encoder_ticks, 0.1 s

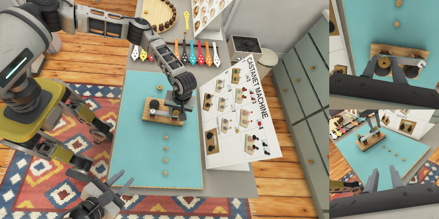R joints 65 68 -82 111 -65 34 -49, 446 -147 151, 28 77 -57, 94 -34 0, 29. L joints 73 27 -75 72 -107 92 -43, 539 164 97, 0 0 -100, -100 -8 0, 36. Torso joints 444. Base. Camera 538 -186 745, -7 47 -88, 95 29 8
2793,2817,1121,3312,1312,2440,1485,29,2874,2361,1199,2868,830,3093,1555,36,444,0,0,2048

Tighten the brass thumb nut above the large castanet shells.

2793,2817,1121,3312,1312,2440,1485,29,2861,2356,1224,2867,812,3107,1898,36,444,0,0,2048
